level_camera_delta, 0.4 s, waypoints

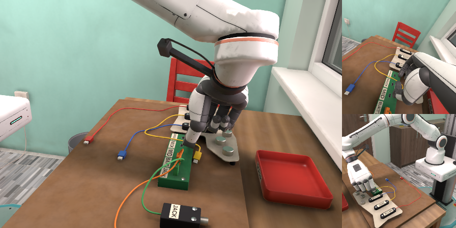R 60 300 553, -25 97 6, 26 1 96, 6, tips 24 47 154, 25 87 157, 9 62 105, -14 57 94, -31 56 85. Base. Camera 1106, 2 40 92, 100 -6 0

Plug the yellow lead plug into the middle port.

R501514500500500500499t500500500i500499500m500500500r500500500l500500500 B500500500
